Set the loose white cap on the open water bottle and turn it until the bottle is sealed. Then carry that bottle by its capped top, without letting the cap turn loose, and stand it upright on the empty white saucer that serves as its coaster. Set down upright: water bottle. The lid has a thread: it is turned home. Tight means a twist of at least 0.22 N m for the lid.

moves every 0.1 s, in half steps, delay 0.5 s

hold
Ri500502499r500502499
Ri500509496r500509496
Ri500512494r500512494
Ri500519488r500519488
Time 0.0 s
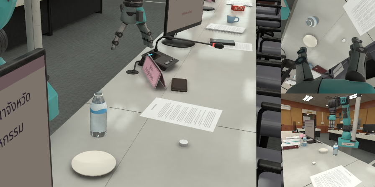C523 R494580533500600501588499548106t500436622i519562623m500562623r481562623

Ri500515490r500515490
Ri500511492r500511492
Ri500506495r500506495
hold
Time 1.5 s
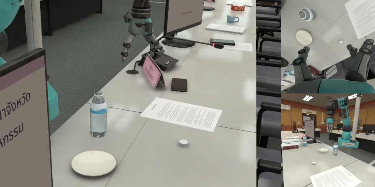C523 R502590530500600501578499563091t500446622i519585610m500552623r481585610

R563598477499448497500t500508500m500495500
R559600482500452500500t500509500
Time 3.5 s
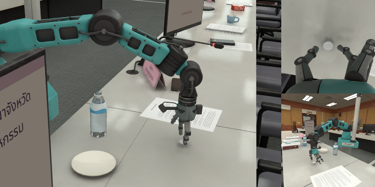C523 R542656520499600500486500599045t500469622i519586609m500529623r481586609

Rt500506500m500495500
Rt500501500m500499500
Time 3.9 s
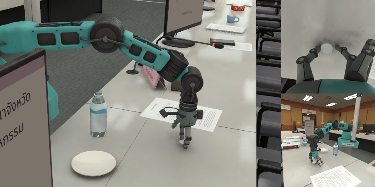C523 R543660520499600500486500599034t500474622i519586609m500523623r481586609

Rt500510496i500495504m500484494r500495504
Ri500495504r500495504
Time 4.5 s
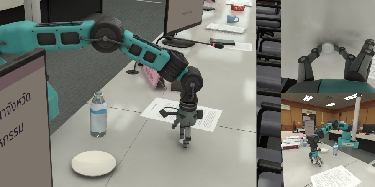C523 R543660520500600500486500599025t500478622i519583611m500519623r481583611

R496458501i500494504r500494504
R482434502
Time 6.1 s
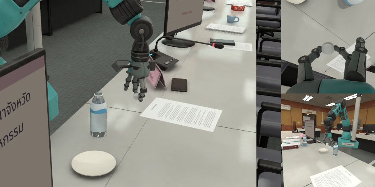C523 R499620527501600500461500592025t500479622i519571620m500519623r481571620

R456510506499494502500
R480506504
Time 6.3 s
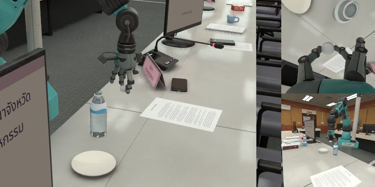C523 R487614528500600500454500589025t500479622i519571620m500519623r481571620

R496502501
hold
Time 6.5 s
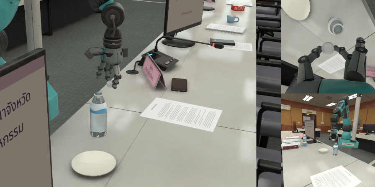C523 R476613530501600500449500586025t500479622i519571620m500519623r481571620

hold
hold
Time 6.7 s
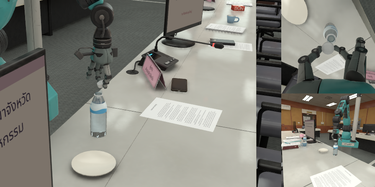C523 R470614531501600500447500585025t500479622i519571620m500519623r481571620

R500500500
hold
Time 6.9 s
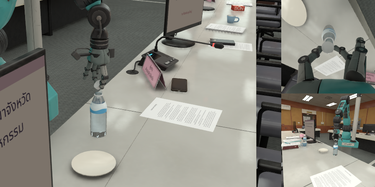C523 R468614531500600500446500584025t500479622i519571620m500519623r481571620

hold
R517500495
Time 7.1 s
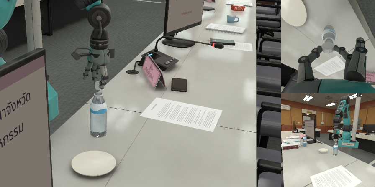C523 R468614531500600500446500584025t500479622i519571620m500519623r481571620

R536498489
R557498482
R576500476
R589508469
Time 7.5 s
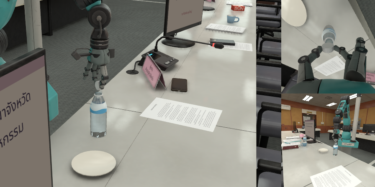C523 R468614531500600500446500584025t500479622i519571620m500519623r481571620

R590518468
R583540469
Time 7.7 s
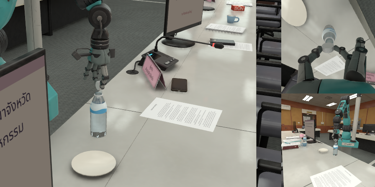C523 R470614531500600500446500584025t500479622i519571620m500519623r481571620

R569564471
R548584477
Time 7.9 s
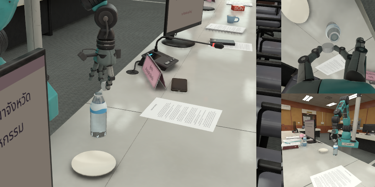C523 R476614529500600500446500584025t500479622i519571620m500519623r481571620

R534594480
R528592486
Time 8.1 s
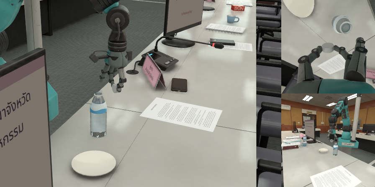C523 R485614526500600500446500584025t500479622i519571620m500519623r481571620

R525586490
R521578495
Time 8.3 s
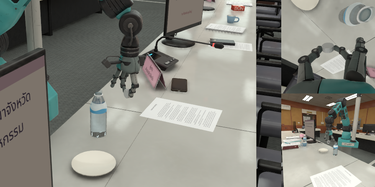C523 R495619522499600500446500584025t500479622i519571620m500519623r481571620

R520568498
R519556500
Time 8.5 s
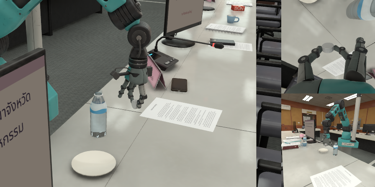C523 R501628519499600500446500584025t500479622i519571620m500519623r481571620

R516544501
R516528508
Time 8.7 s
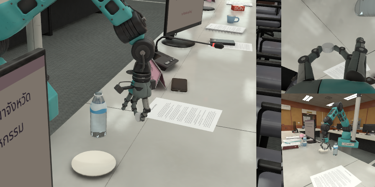C523 R504638518500600500446500584025t500479622i519571620m500519623r481571620

R518514510
R518506510
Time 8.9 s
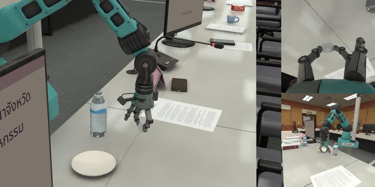C523 R506647517500600500446500584025t500479622i519571620m500519623r481571620

R514504509
R512502508
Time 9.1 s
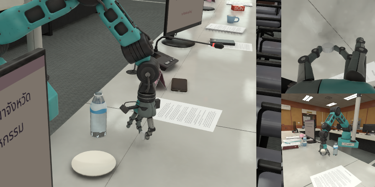C523 R509654517500600500446500584025t500479622i519571620m500519623r481571620

R514504509
R514508509
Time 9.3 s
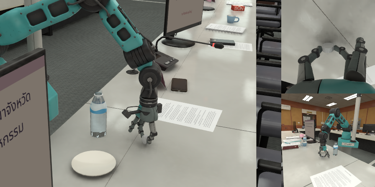C523 R510657518500600500446500584025t500479622i519571620m500519623r481571620

R512510508
R512510508
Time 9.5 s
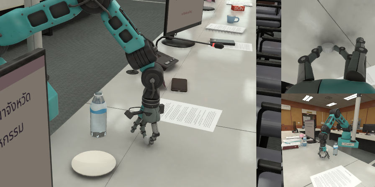C523 R512658519500600500446500584025t500479622i519571620m500519623r481571620

R510508508
R507504505
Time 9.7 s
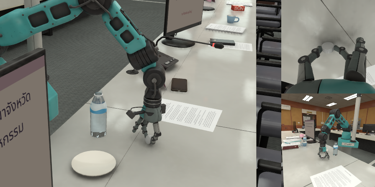C523 R514658520500600500446500584025t500479622i519571620m500519623r481571620

hold
hold
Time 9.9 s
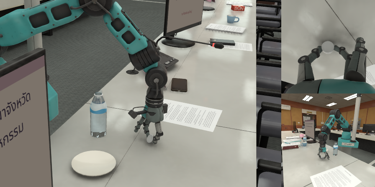C523 R515658521500600500446500584025t500479622i519571620m500519623r481571620

hold
Rt500505499m500492498
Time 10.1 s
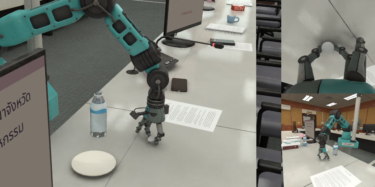C523 R517660522500600500446500584025t500479622i519571620m500519623r481571620

Rt500499500m500499500
Rm500501500
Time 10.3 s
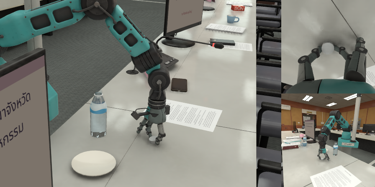C523 R518660522500600500446500584025t500479622i519571620m500519623r481571620

hold
Rt500499500m500501500
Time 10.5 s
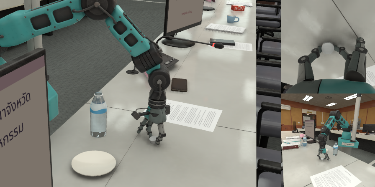C523 R518660522500600500446500584025t500479622i519571620m500519623r481571620

hold
Rt500495500i500501499m500505500r500501499
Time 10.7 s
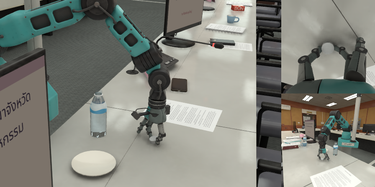C523 R518660522500600500446500584025t500479622i519571620m500519623r481571620

Ri500508495r500508495
Ri500511492r500511492
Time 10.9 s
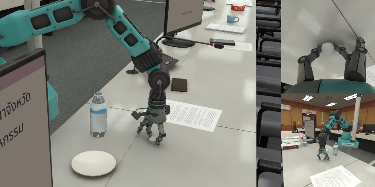C523 R518660522500600500446500584027t500478622i519571620m500520623r481571620

Ri500511492m500502500r500511492
Ri500507494r500507494
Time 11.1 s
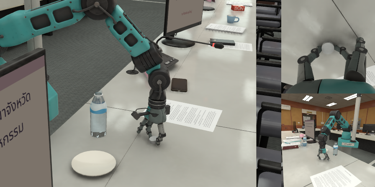C523 R518660522500600500446500584029t500477622i519571620m500521623r481571620

Ri500506495r500506495
Ri500505495r500505495
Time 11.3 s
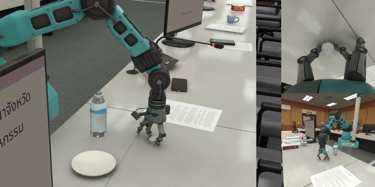C523 R518660522500600500446500584031t500476622i519571620m500522623r481571620

Ri500503497r500503497
Ri500503497r500503497
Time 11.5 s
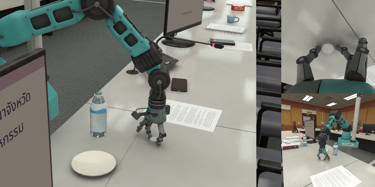C523 R518660522500600500446500584037t500473622i519578615m500525623r481578615

hold
Ri500503497r500503497
